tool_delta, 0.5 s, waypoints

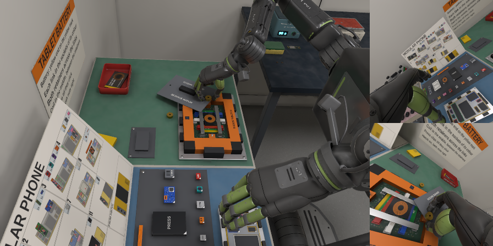R 123 664 754, 0 100 0, -99 0 13, 22, tips 11 27 124, 23 64 124, 6 65 124, -10 43 56, -22 42 51. L 159 462 244, 0 100 0, 100 0 3, 96, tips 15 12 123, 21 -106 124, 4 -106 125, -13 -107 122, -28 -104 102. Base. Camera 710, 5 73 69, 100 -7 0

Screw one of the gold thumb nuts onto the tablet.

R502498505501500407504t500501500i502503502m500503502r500499500l500500500 L500500500 B500500500
